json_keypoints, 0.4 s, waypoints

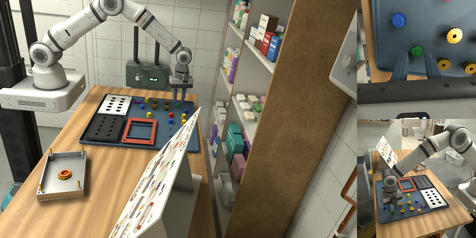R 694 -22 45, 0 0 -100, -97 -25 0, 28. Base. Camera 643 -1196 614, 4 86 -50, 99 1 10
{"arm": {"points": [694.6, -22.2, 165.3, 717.4, -16.1, 45.3, 670.8, -28.2, 45.4]}, "base": [0.0, 0.0, 0.000]}

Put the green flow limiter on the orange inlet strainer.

{"arm": {"points": [694.3, -21.8, 147.8, 712.0, -17.1, 27.8, 676.4, -26.3, 27.8]}}
